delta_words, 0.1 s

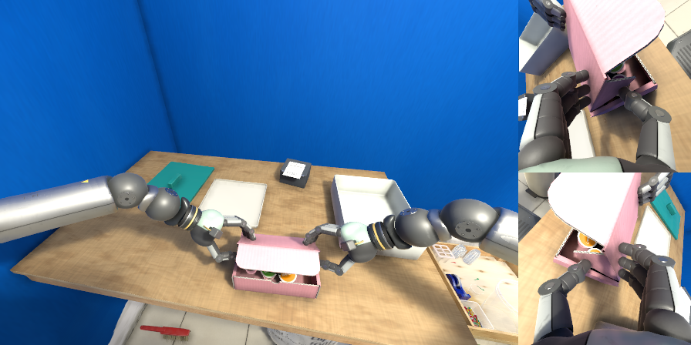R 152 492 326, -72 66 21, -29 -56 78, 41, tips 0 -30 145, 23 29 147, 0 29 147, -23 28 147. L -49 497 351, 74 67 1, -49 55 -68, 42, tips 0 30 145, 23 -30 147, 0 -29 147, -23 -29 147. Base. Camera 615, 0 59 81, 100 0 0

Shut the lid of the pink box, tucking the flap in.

R up 1 tipaway 0 close 1t500501500i500500500m500500500r500500500 L down 2 near 1 tipaway 0 close 1t500499500i500504500m500501500r500500500 B500500500
